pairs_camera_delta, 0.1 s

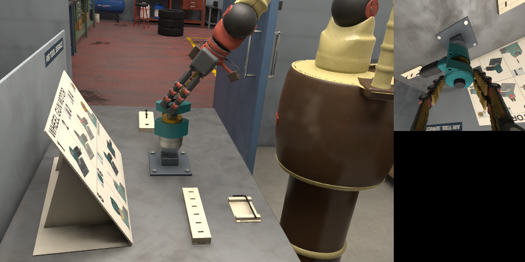R -61 -85 1030, -60 66 45, -28 35 -89, 69. Base. Camera 527, 8 -92 -39

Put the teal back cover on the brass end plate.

position x=-1 y=+3 z=+3 rotation rx=-0.4 ry=+0.0 rz=+0.0 grip=-14 | base forward=+0 left=+0 turn_left=+0.0
